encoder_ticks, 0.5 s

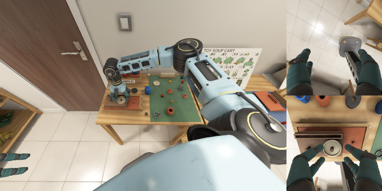R joints 95 25 -106 88 -84 76 -1, 492 -79 108, -2 0 -100, -47 -88 1, 50, tips 19 -33 131, 19 33 131, -19 34 131, -19 -33 131. L joints 142 99 -118 139 -76 111 -45, 292 331 258, 0 0 -100, 0 -100 0, 112, tips 19 66 131, 19 -66 131, -19 -66 131, -19 66 131. Torso joints 702. Base. Head -28 53. Camera 120 -33 592, 53 -29 -80, -47 -88 0
3126,2333,838,3052,1090,2915,2042,50,19,-33,131,19,33,131,-19,34,131,-19,-33,131,3667,3172,703,3635,1182,3306,1538,112,19,66,131,19,-66,131,-19,-66,131,-19,66,131,702,0,0,2048,1728,2647

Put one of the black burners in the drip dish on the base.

3152,2558,821,3312,1118,2937,1978,50,19,-33,131,19,33,131,-19,33,131,-19,-34,131,3669,3168,704,3632,1186,3307,1539,112,19,66,131,19,-66,131,-19,-66,131,-19,66,131,700,0,0,2048,1728,2647
